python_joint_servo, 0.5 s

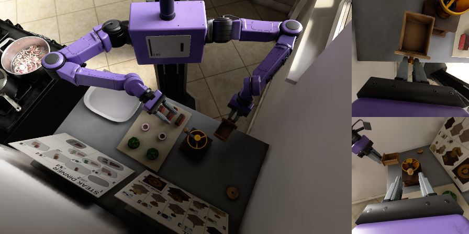R joints 97 56 84 135 -118 -40 -122, 456 1 199, 52 72 -47, 81 -59 0, 44. L joints 133 84 50 128 69 83 -18, 444 284 121, 28 -21 -94, -61 -79 0, 16. Torso joints 790. Base. Camera 836 20 1074, -40 0 -92, 3 100 -1
right.servo_j([1.692, 0.979, 1.469, 2.360, -2.061, -0.697, -2.128])
right.gripper.move(0.044)
left.servo_j([2.323, 1.465, 0.876, 2.237, 1.209, 1.446, -0.319])
left.gripper.move(0.016)
torso.move(0.790)
base.move(0.000, 0.000, 0.000)

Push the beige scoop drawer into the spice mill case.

left.servo_j([2.312, 1.475, 0.865, 2.248, 1.198, 1.430, -0.314])
left.gripper.move(0.000)
